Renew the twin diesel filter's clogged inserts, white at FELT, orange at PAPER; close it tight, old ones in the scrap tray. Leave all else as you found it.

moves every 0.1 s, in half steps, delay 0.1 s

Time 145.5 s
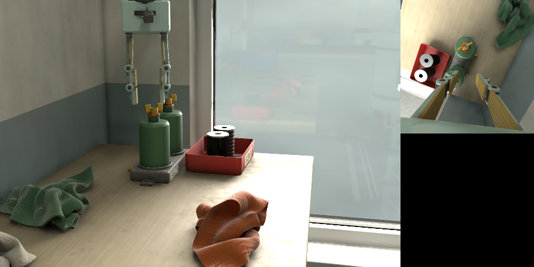C514 R466562602500600499400500497058e537401547

R511500557501480502500
R530502543501480502500
R545502521501482502500
R551500498501482502500
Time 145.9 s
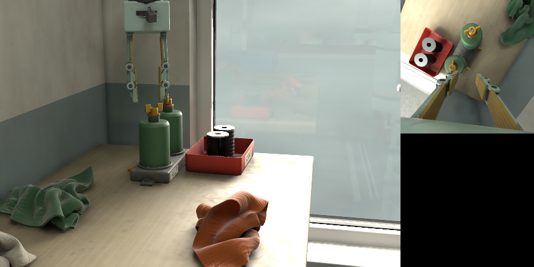C514 R467562613501600499401500484057e539406553

R546498468501482502500
R537498443502482499500
R523500428501482497500
R513500432501484497500
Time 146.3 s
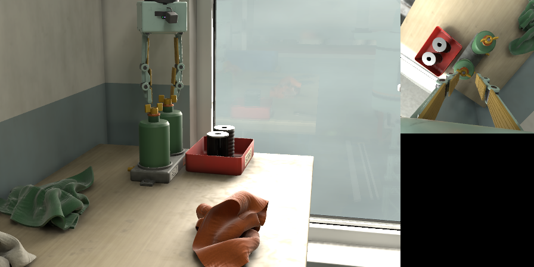C514 R476562608499600500404499471057e544398551

R513498482499490498500
R516500532
R510502548
R503504531
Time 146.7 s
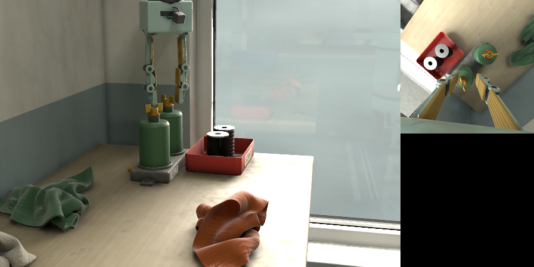C514 R479562603499600501407500464058e544394548

R496498512
hold
hold
R500500500500500500460
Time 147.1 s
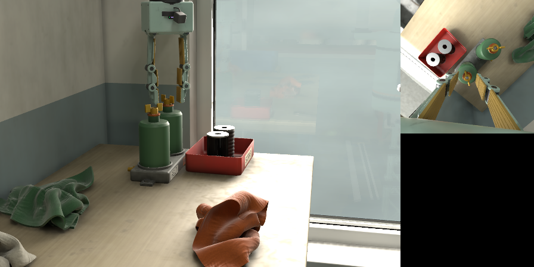C514 R480562607500600499407499464058e545397551

R500500500500500500460
R500500500500500500460
hold
hold
hold
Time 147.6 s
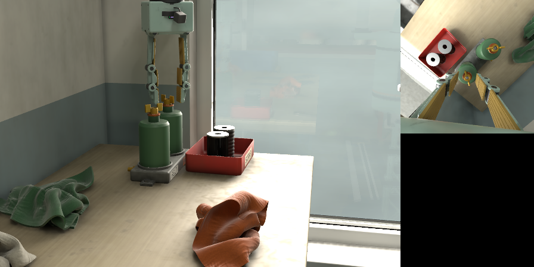C514 R480562607500600499407499464058e545397551

R500500500500500500460
R500500500500500500460
R500500500500500500469
hold
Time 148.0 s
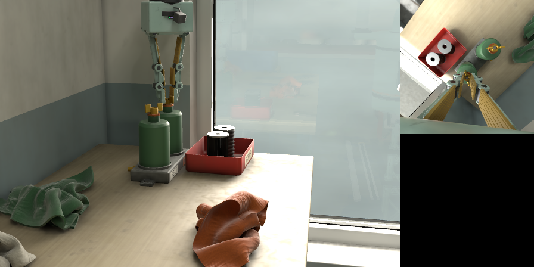C514 R479562607500600499407499464019e545397551

R502500499500506500500
R502500499500534500500
R502500499499566498500
R502500499499582498500
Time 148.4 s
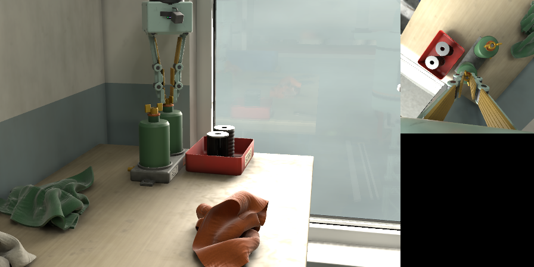C514 R479562607499600499402499479018e545397551

R503500501499586498500
R503500501499586498500
R503500501499586498500
R502500499499586498500
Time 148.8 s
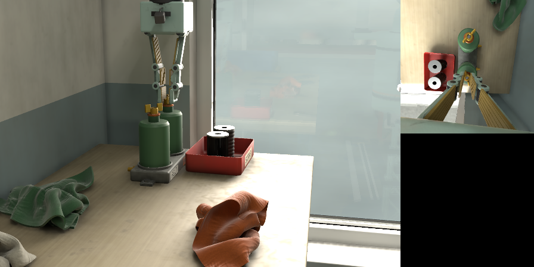C514 R479562607499600500408500539018e545397551

R502500499499588498500
R503500501499588498500
R503500501499586498500
R503500501499586498500
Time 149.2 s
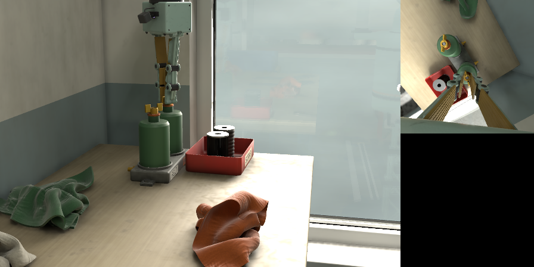C514 R479562607500600500448500585018e545397551

R502500499499588498500
R502500499499584498500
R503500501500554500500
R503500501500524500500
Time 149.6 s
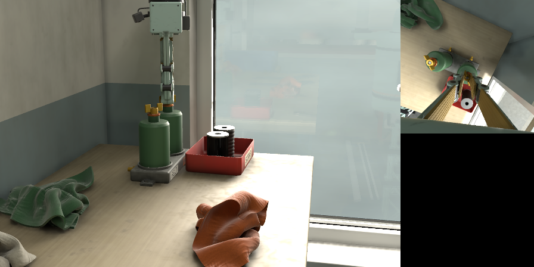C514 R479562607500600500502500600018e545397551

hold
hold
R502500499499504498525
hold
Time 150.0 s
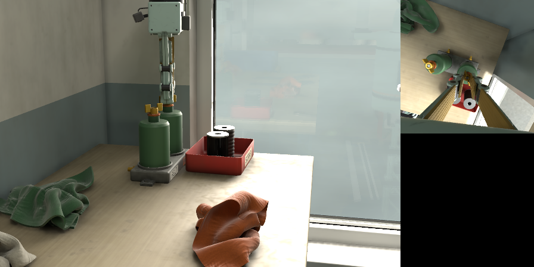C514 R479562607500600500505500600018e545397551

hold
hold
R500496500500502500540
R500478500500502500540
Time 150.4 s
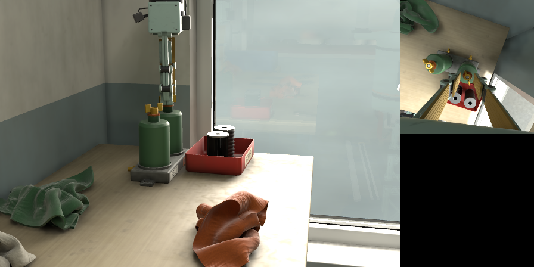C514 R480562607500600499507501600047e545397551

R502456499500500500540
R507434493500500500533
R516426485
R538434466
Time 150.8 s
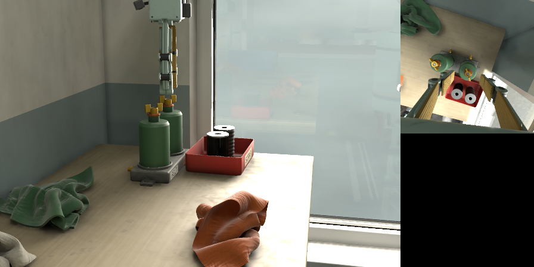C514 R481552606500600500507500600090e547392548

R556448450
R567456438
R568458435
R564462440
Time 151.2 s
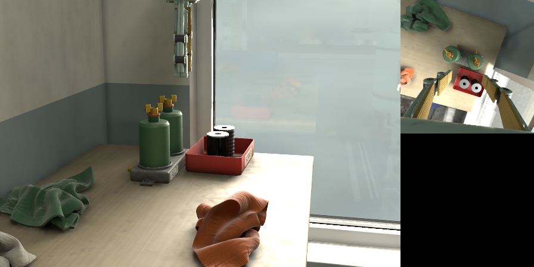C514 R492541596499600501507499600099e556378540

R556468447
R542476461496500498500
R529484474
R514494489
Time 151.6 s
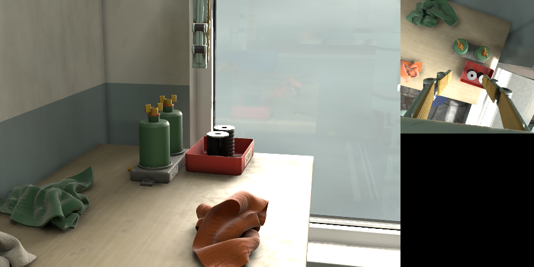C514 R502535586498600501507499600099e565366532

hold
hold
hold
hold
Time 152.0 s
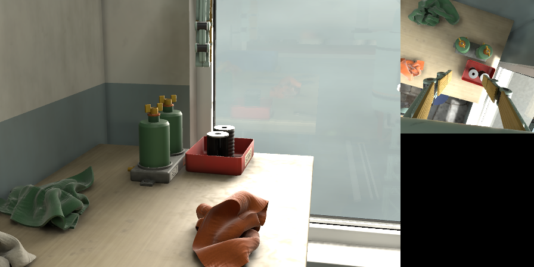C514 R503535585500600499507501600099e566365532

hold
hold
hold
hold
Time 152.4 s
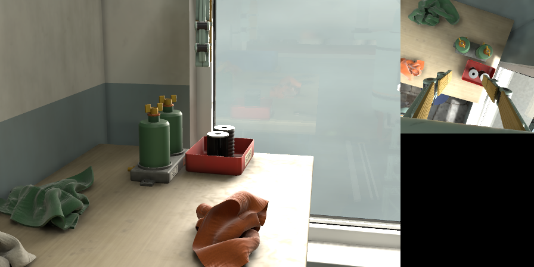C514 R503535585500600499507501600099e566366532

hold
hold
hold
hold
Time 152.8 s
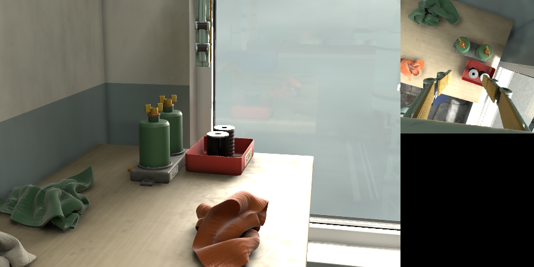C514 R503535585500600499507501600099e566366532

done
